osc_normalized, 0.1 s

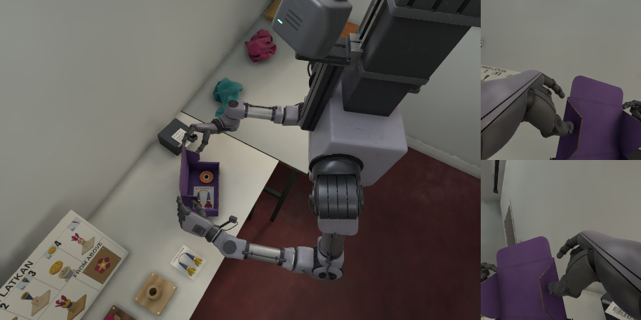R 473 -99 174, 36 88 -30, 78 -10 62, 33, tips 15 14 124, 23 80 126, 5 43 74, -11 40 66, -27 37 60. L 445 128 173, 54 -78 -32, -74 -25 -62, 32, tips 15 -14 125, 23 -80 125, 5 -43 75, -11 -40 66, -27 -38 59. Base. Camera 281 532 1243, -1 -49 -87, -99 -11 7

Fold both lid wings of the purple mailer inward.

[0.010, 0.010, -0.001, -0.047, 0.065, 0.021, 0.32, 0.000, 0.000, 0.000, 0.000, 0.000, 0.000, 0.000, 0.000, 0.000, 0.000, 0.000, 0.000, 0.000, 0.000, 0.000, 0.012, -0.006, -0.001, 0.040, 0.077, -0.023, 0.30, 0.000, 0.000, 0.000, 0.000, 0.000, 0.000, 0.000, 0.000, 0.000, 0.000, 0.000, 0.000, 0.000, 0.000, 0.000, 0.000, 0.000, 0.000]
